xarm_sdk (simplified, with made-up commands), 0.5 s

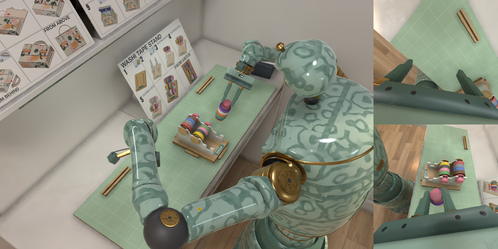R 402 -143 162, 5 71 -71, 93 22 28, 28. L 448 320 177, -1 0 -100, 57 -82 -1, 110. Base. Camera 36 753 1048, 36 -58 -73, -85 -53 0
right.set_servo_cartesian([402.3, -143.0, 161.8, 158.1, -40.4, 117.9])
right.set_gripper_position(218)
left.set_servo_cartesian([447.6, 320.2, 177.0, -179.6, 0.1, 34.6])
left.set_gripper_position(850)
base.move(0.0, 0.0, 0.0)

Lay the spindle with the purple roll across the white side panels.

right.set_servo_cartesian([397.8, -119.2, 175.6, 134.9, -10.9, 166.6])
right.set_gripper_position(142)
left.set_servo_cartesian([447.6, 320.2, 176.9, -179.6, 0.1, 34.6])
base.move(0.0, 0.1, 0.0)
